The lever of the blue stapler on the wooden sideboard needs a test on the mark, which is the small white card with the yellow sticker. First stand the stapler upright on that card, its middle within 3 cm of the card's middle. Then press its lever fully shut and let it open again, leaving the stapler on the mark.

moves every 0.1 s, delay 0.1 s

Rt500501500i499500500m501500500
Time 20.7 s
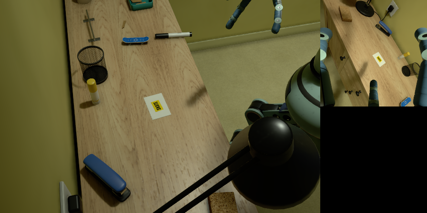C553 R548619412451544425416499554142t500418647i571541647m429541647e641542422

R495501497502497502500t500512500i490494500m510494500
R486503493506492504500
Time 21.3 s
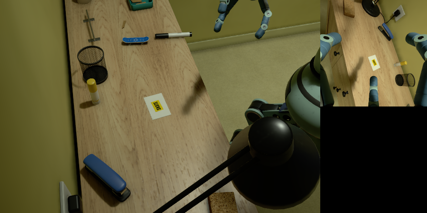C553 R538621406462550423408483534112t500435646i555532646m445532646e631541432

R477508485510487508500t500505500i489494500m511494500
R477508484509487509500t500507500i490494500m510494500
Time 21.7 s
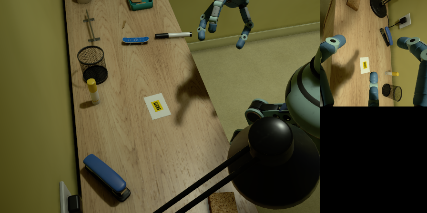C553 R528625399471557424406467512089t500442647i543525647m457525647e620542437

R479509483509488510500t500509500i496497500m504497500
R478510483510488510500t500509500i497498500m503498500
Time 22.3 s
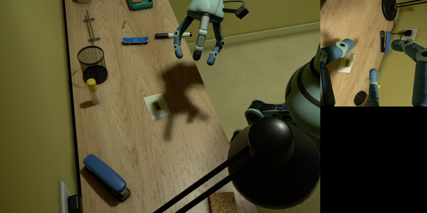C553 R514632388479568430417450477063t500456646i533519645m467519645e603545437

R480510482509488510500t500500501i506503501m494503501
R480510483509488510500i505503501m495503501
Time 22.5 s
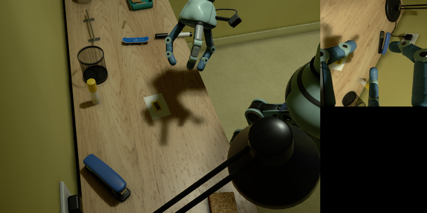C553 R511634385480570432422447468057t500461646i530518645m470518645e601546437

R480510483509488510500t500495501
R479511482509487510500
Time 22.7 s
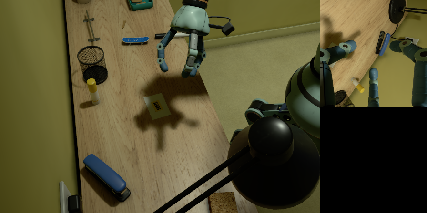C553 R506637381481574436431443455069t500457647i537521647m463521647e593549435

R479511481509487510500
R480511482508488510500
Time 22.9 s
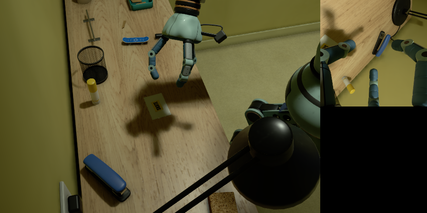C553 R501639377482577439440442444071t500456647i537522647m463522647e588551432

R480511482508488510500
R479511482509488510500
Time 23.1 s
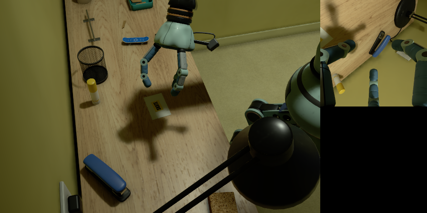C553 R497642373482579442450442436071t500456647i538522647m462522647e584553430

R479511481509487510500
R480511481509487510500
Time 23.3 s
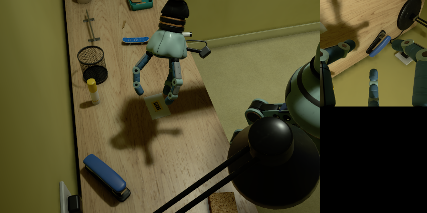C553 R492644369481582446461443427071t500456647i538522647m462522647e579556427

R480512481509488510500
R480512481509488510500
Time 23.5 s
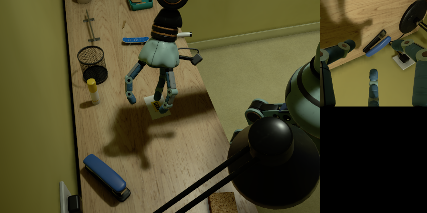C553 R488647365480584450473446420071t500456647i538522647m462522647e575559424

R480511481509488510500
R479511481509488511500
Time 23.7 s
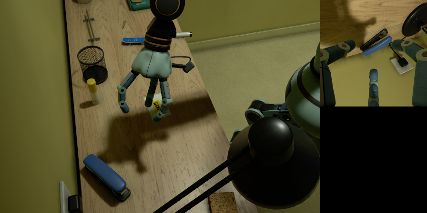C553 R483650361479586454485450415071t500456647i538522647m462522647e571562420

R480512481508488511500
R480512480508488510500
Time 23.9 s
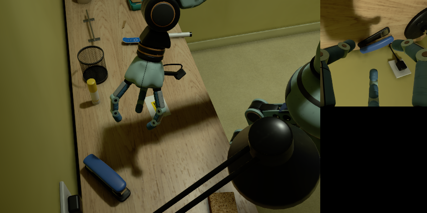C553 R479652357476587457497455411071t500456647i538522647m462522647e568565416

R481512481509488510500
R481512481509488511500
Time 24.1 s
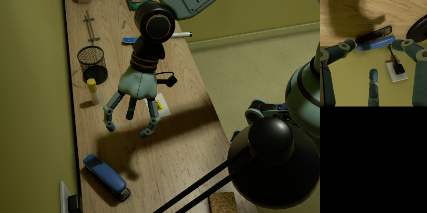C553 R474655353474588461508462408071t500456647i538522647m462522647e565569413

R482511483508489510500
R485509485507490509500
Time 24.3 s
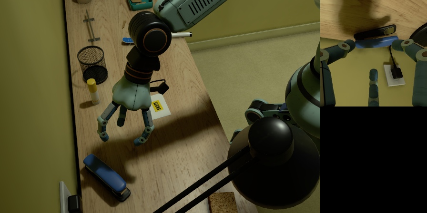C553 R470657349470588464519468407071t500456647i538522647m462522647e562573409

R490507490505493506500
R496503496
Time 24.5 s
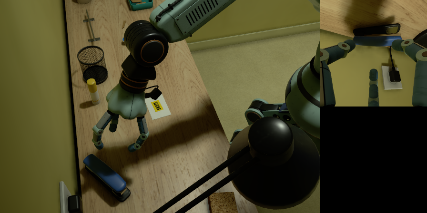C553 R468659347469588465525473407071t500456647i538522647m462522647e561574408

hold
hold
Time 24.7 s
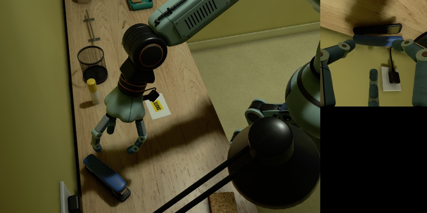C553 R467659346468588466527474407071t500456647i538522647m462522647e560575406

R500501499
R497509496
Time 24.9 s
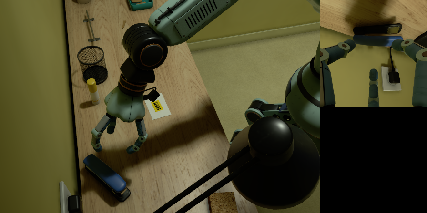C553 R467659346468588466526474407071t500456647i538522647m462522647e561575407

R494518492
R490528488
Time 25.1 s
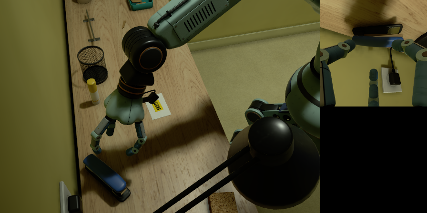C553 R466663345468588466526474407071t500456647i538522647m462522647e559578405

R488532485499500501500
R489531486
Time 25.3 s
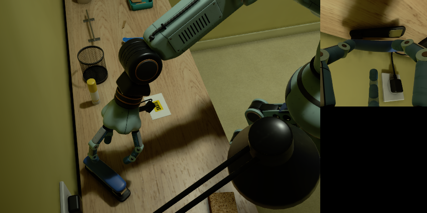C553 R464668342468588466526474407071t500456647i538522647m462522647e557581404

R491525490t500501500i499499500m501499500
R493520493t500505499i494496499m506496499
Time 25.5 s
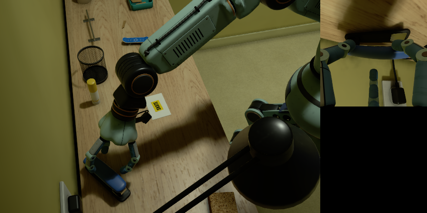C553 R462675339468588465527473407071t500456647i538522647m462522647e554586401

R494515494t500501500i499499500m501499500
R497507497t500506499i492496498m508496498
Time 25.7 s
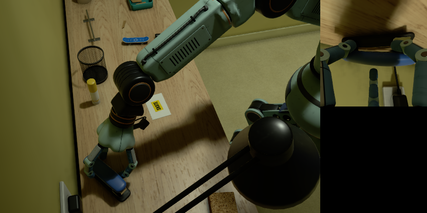C553 R460679338468588465527473407064t500459646i534520646m466520646e552592399

Rt500499500i502501500m499501500
R500499500
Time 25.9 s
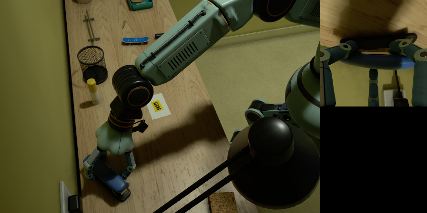C553 R460680338468588465527473407060t500461646i532519646m468519646e552592399

R500500500t500505501i496498501m503498501
Rt500511501i490495501m509494501
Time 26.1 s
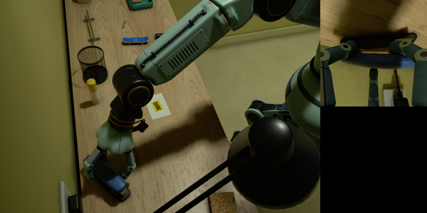C553 R460680337468588465527473407063t500460646i534520646m466520646e552592399

Rt500511500i490494500m510494500
Rt500506500i489494500m510494500
